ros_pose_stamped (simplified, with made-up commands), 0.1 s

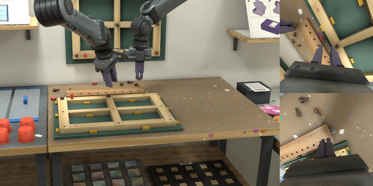R 261 -232 80, -1 3 -100, -54 -84 -2, 7. L 220 -82 88, 17 -30 -94, -47 81 -34, 26. Base. Camera -1243 595 608, 83 -46 -33, -48 -88 2
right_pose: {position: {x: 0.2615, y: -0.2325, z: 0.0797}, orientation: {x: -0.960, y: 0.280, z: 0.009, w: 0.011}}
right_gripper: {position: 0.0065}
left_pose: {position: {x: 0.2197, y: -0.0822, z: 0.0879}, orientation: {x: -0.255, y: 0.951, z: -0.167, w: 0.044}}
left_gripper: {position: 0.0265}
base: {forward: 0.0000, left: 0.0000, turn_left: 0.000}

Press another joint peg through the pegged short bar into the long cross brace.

right_pose: {position: {x: 0.2669, y: -0.1805, z: 0.0947}, orientation: {x: -0.933, y: 0.358, z: 0.020, w: 0.014}}
right_gripper: {position: 0.0000}
left_pose: {position: {x: 0.2261, y: -0.0721, z: 0.0986}, orientation: {x: -0.242, y: 0.905, z: -0.337, w: 0.094}}
